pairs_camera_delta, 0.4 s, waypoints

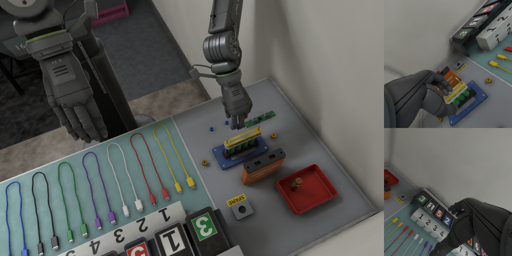R -175 -29 493, 6 52 85, 39 77 -50, 81, tips 13 -10 103, 18 89 104, 3 90 105, -11 90 102, -24 88 86. L 110 -22 759, 8 52 85, -39 -77 51, 25, tips 13 -21 104, 20 -59 105, 6 -58 105, -8 -34 55, -18 -33 50. Base. Camera 774, -6 -52 -85

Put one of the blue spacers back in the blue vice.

R: position x=+0 y=+0 z=+0 rotation rx=-0.1 ry=+0.1 rz=+0.0 | L: position x=-45 y=+5 z=+95 rotation rx=+0.6 ry=-0.6 rz=-0.3 grip=-2 thumb thumb_x=+1 thumb_y=+0 thumb_z=+0 index index_x=+0 index_y=+1 index_z=+0 middle middle_x=+0 middle_y=+0 middle_z=+1 little little_x=+0 little_y=-1 little_z=+0 | base forward=+0 left=+0 turn_left=+0.0
